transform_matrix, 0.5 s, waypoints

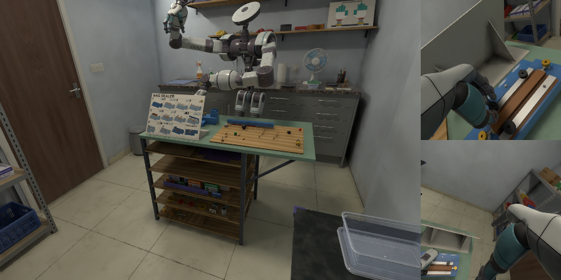R 649 -220 1495, 0 0 -100, 100 0 0, 119, tips 21 -14 152, 30 130 154, 6 130 155. L 658 -59 919, -1 -1 -100, -100 -1 1, 24, tips 21 -35 154, 34 -80 155, 9 -80 155. Base. Camera 1834 1043 1395, -70 -58 -41, -63 78 -4
right matrix: -0.001 1.000 0.001 0.649 1.000 0.001 0.001 -0.220 0.001 0.001 -1.000 1.495; gripper: 0.119; thumb: 0.021 -0.014 0.152; index: 0.030 0.130 0.154; middle: 0.006 0.130 0.155
left matrix: 0.010 -1.000 -0.009 0.658 -1.000 -0.010 -0.006 -0.059 0.006 0.009 -1.000 0.919; gripper: 0.024; thumb: 0.021 -0.035 0.154; index: 0.034 -0.080 0.155; middle: 0.009 -0.080 0.155
base: 0.000 0.000 0.000

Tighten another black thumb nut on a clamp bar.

right matrix: -0.001 1.000 0.000 0.650 1.000 0.001 0.001 -0.221 0.001 0.000 -1.000 1.494
left matrix: 0.619 -0.786 -0.006 0.657 -0.786 -0.619 0.013 -0.061 -0.014 -0.003 -1.000 0.917; index: 0.034 -0.080 0.154
